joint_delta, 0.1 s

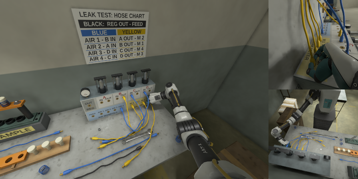R joints 46 34 53 80 -83 -131, 625 -391 888, 72 13 -68, -13 99 5, 4, tips 23 33 106, 18 59 108, 6 45 63, -10 44 56, -22 42 51. Torso joints 337. Base. Head -22 33. Camera 92 -38 1455, 75 -31 -58, -37 -93 1

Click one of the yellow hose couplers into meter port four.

R526493464488498482496t498525483i506475481m500500500r500500500l500500500 B500500500
